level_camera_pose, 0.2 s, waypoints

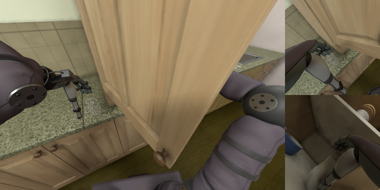R 70 259 701, -48 46 75, -50 -84 20, 114, tips 15 -25 137, 21 109 141, 3 109 141, -12 110 136, -28 107 120. L -230 285 289, 13 99 5, 13 3 -99, 114, tips 15 24 137, 21 -109 141, 4 -109 141, -13 -110 136, -28 -111 118. Camera 1423, 0 65 76, 100 0 0
R517565425452546575450416520114t500500500i500500500m500500500r500500500l500500500 L442571322513599505513503401114t500500500i500500500m500500500r500500500l500500500

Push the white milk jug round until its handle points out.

R510564426451546574450415519114r499501500l500504498 L442571322513599505513504401114
